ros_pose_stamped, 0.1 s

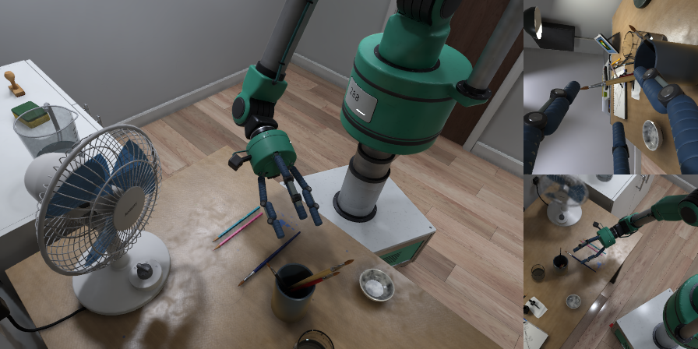R 580 399 947, 2 97 -24, 76 -18 -62, 79. Camera 839 744 1492, -31 -64 -71, -93 37 7
pose: {position: {x: 0.5796, y: 0.3994, z: 0.9469}, orientation: {x: -0.718, y: -0.326, z: -0.268, w: 0.553}}
gripper: {position: 0.0793}

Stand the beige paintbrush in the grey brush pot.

pose: {position: {x: 0.5789, y: 0.3774, z: 0.9753}, orientation: {x: -0.717, y: -0.328, z: -0.266, w: 0.555}}
gripper: {position: 0.1127}
